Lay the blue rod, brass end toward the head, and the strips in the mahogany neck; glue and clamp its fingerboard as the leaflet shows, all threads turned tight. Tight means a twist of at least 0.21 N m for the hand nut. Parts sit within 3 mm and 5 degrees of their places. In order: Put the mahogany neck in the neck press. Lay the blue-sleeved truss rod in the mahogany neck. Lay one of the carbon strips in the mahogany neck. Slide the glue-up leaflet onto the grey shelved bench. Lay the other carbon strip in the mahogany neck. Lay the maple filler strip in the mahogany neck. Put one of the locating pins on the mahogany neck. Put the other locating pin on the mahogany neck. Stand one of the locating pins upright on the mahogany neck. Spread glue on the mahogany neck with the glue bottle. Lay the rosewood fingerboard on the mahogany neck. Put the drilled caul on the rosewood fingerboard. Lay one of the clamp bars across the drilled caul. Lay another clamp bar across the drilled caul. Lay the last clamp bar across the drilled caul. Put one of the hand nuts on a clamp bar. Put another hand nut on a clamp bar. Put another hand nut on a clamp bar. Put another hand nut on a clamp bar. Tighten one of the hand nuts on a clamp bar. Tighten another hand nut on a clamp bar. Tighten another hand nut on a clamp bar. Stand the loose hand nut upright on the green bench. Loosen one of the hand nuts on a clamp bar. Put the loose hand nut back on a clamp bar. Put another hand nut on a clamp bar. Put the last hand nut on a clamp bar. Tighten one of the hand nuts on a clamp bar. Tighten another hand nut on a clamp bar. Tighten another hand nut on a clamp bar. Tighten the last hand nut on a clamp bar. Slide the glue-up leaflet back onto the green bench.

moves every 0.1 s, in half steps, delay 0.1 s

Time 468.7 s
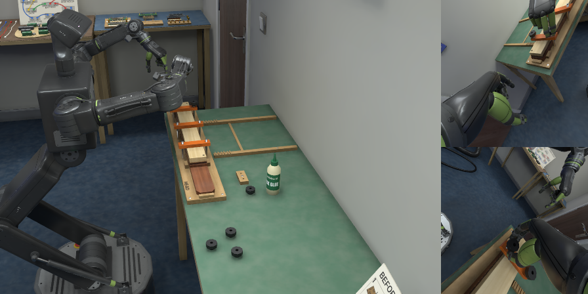C529 R448703708507600504449500586024t514529623i524568625m507568625r490543556l478542551e455656612 L426693774501600500407501537049t515497625i515410626m506456574r490460566l479461560e336676781

Rt503519494i498489497m499491497
Rt504522492i498487496m499489496
Rt504525491i498486495m499488495
Rt504522492i498487496m500489496
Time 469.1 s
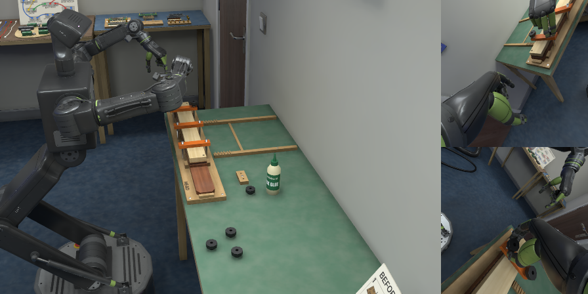C529 R448703708507600504449500586023t514529623i524568625m506567624r490543556l478542551e455656611 L426693774501600500407501537049t515497625i515410626m506456574r490460566l479461560e336676781

R499506494t503519494i498489497m500491497
R499508494499506502500t503516495i498490498m500493498
R499506497496538507500t503515496i498491498m500494498e494464491
R500506500494574513500t503513497i499492498
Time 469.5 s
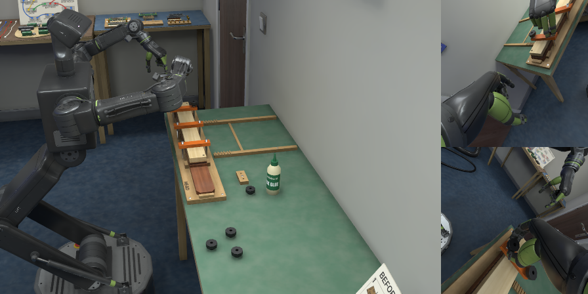C529 R448704708507600504450500587024t515529623i523568625m506567624r490543556l478542551e455656611 L426693774501600500407501537049t515497625i515410626m506456574r490460566l479461560e337676781

R498504499497586512500t501507499i499496499m500497500e469400497
R497504498498580506500t499501500i501500500m500500501
R495506497499574502500t500499500i500502500m500502500e436384533
R497502498500564500500t500497500i500504500m500504500
